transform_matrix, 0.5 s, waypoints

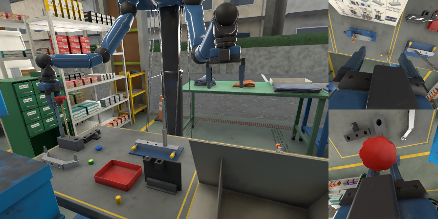R 617 -379 986, 0 0 -100, 100 1 0, 32. L 566 461 1110, 12 6 -99, 0 -100 -6, 94. Base. Camera 1210 512 1231, -87 -39 -31, -39 92 -4
right matrix: -0.006 1.000 -0.001 0.617 1.000 0.006 0.000 -0.379 0.000 -0.001 -1.000 0.986; gripper: 0.032
left matrix: 0.993 0.001 0.115 0.566 -0.006 -0.998 0.062 0.461 0.115 -0.062 -0.991 1.110; gripper: 0.094
base: 0.000 0.000 0.000

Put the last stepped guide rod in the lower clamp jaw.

right matrix: -0.006 1.000 0.001 0.616 1.000 0.006 -0.001 -0.380 -0.001 0.001 -1.000 0.971; gripper: 0.000
